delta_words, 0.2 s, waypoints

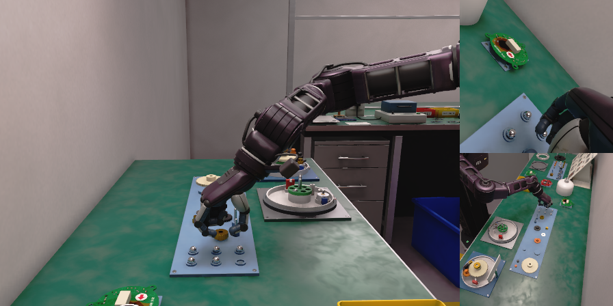R -14 288 576, 1 100 0, -98 1 -20, 10, tips 15 23 90, 15 56 91, 5 37 62, -8 34 55, -18 33 50. Base. Camera 332, 0 24 97, 100 1 0

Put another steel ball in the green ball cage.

R left 13 down 7 near 18 ccw 1 open 1t500500500m500500500r500500499l501500500
